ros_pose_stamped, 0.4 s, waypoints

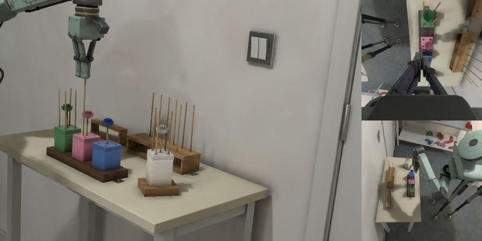R 542 -4 273, 0 0 -100, 100 1 0, 2. Base. Camera -317 -1263 520, 68 69 -23, 72 -68 8
pose: {position: {x: 0.5417, y: -0.0045, z: 0.2734}, orientation: {x: -0.702, y: -0.712, z: -0.001, w: 0.002}}
gripper: {position: 0.0025}
base: {forward: 0.0000, left: 0.0000, turn_left: 0.000}

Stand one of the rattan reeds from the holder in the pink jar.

pose: {position: {x: 0.5483, y: -0.0050, z: 0.2680}, orientation: {x: -0.702, y: -0.712, z: 0.000, w: 0.002}}
gripper: {position: 0.0000}
base: {forward: -0.0002, left: 0.0001, turn_left: 0.000}
